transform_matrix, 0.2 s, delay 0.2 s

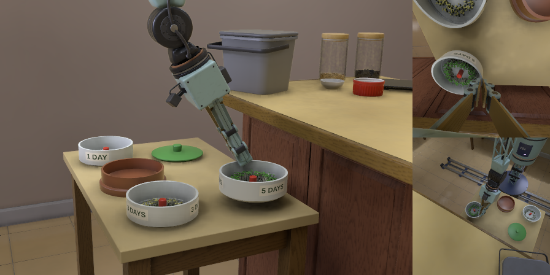R 879 -51 91, 49 -7 -87, 15 99 1, 4. Camera 348 -1030 437, 40 88 -27, 91 -41 1
matrix: -0.856 0.155 0.493 0.879 0.138 0.988 -0.071 -0.051 -0.498 0.007 -0.867 0.091; gripper: 0.004

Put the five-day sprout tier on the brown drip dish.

matrix: -0.852 0.204 0.483 0.816 0.177 0.979 -0.102 0.016 -0.493 -0.001 -0.870 0.125; gripper: 0.000
